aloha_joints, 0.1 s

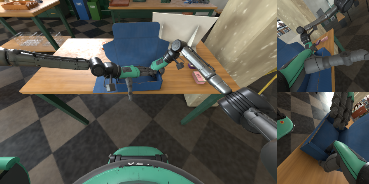R joints 61 27 -46 73 75 -83 -65, 575 -121 826, 10 -13 -99, -5 99 -14, 8, tips 16 33 123, 17 51 124, 5 62 99, -13 59 92, -23 45 65. L joints 114 45 -124 115 100 -11 -11, 461 1 886, 11 -27 -96, -35 89 -29, 96, tips 119 6 45, 22 -151 86, 4 -158 97, -22 -143 99, -40 -121 88. Torso joints 224. Base. Head 0 46. Camera 142 -1 1264, 58 0 -81, 0 -100 0
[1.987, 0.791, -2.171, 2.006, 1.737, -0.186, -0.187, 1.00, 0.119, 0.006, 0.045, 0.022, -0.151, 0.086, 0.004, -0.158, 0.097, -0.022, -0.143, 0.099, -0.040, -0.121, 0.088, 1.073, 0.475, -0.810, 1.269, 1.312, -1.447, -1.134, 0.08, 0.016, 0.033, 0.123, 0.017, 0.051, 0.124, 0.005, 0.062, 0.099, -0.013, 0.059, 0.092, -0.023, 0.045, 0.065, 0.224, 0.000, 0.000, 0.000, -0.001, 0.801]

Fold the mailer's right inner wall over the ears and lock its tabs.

[1.835, 0.790, -2.001, 1.930, 1.914, -0.303, -0.465, 1.00, 0.119, 0.006, 0.045, 0.022, -0.151, 0.086, 0.004, -0.158, 0.097, -0.023, -0.143, 0.098, -0.040, -0.121, 0.088, 1.075, 0.470, -0.811, 1.253, 1.316, -1.453, -1.136, 0.00, 0.021, 0.073, 0.101, 0.023, 0.020, 0.104, 0.005, 0.062, 0.099, -0.013, 0.059, 0.092, -0.021, 0.045, 0.071, 0.224, 0.000, 0.000, 0.000, -0.001, 0.801]
